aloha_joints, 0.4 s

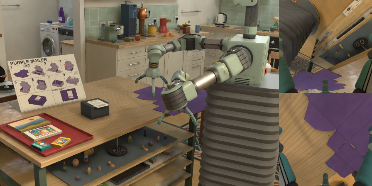R joints 89 16 -98 81 -134 107 35, 572 -92 981, 10 -18 -98, -99 4 -11, 142, tips 0 -108 127, 95 55 129, -95 55 129. L joints 57 56 -79 142 -149 99 109, 322 186 920, 9 -19 -98, 57 82 -10, 142, tips 0 109 127, 94 -54 130, -94 -54 130. Torso joints 443. Base. Camera -160 1794 1587, 38 -88 -30, -91 -40 3
[0.999, 0.974, -1.387, 2.477, -2.605, 1.727, 1.907, 1.00, 0.000, 0.109, 0.127, 0.094, -0.054, 0.130, -0.094, -0.054, 0.130, 1.549, 0.277, -1.713, 1.407, -2.332, 1.870, 0.606, 1.00, 0.000, -0.108, 0.127, 0.095, 0.055, 0.129, -0.095, 0.055, 0.129, 0.443, 0.000, 0.000, 0.000]

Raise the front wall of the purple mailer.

[0.996, 0.979, -1.384, 2.470, -2.598, 1.719, 1.900, 1.00, 0.000, 0.110, 0.127, 0.095, -0.055, 0.129, -0.095, -0.055, 0.129, 1.547, 0.269, -1.714, 1.394, -2.331, 1.869, 0.601, 1.00, 0.000, -0.109, 0.127, 0.095, 0.055, 0.129, -0.095, 0.055, 0.129, 0.443, -0.072, -0.090, -0.008]
